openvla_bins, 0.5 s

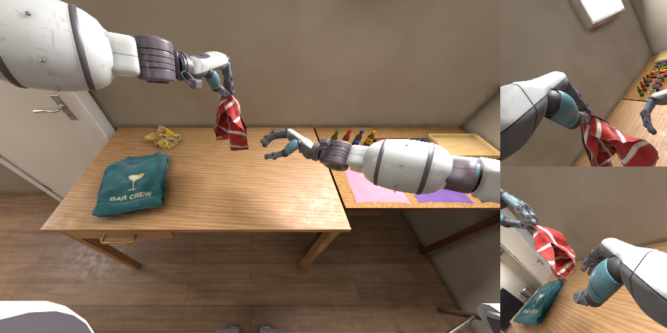R 68 -70 714, -92 32 25, -13 -81 57, 50, tips 22 23 154, 30 93 154, 6 93 155. L -75 -258 616, 27 30 92, -50 85 -13, 0, tips 22 -48 154, 32 -61 154, 7 -60 154. Base. Head 0 49. Camera 1545, 0 -66 -75

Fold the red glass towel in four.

107 123 126 106 118 162 109 128 128 128 128 128 128 128 128 128 128 128 128 128 128 128 0 128 128 128 128 128 128 128 128 128 128 128 128 128 128
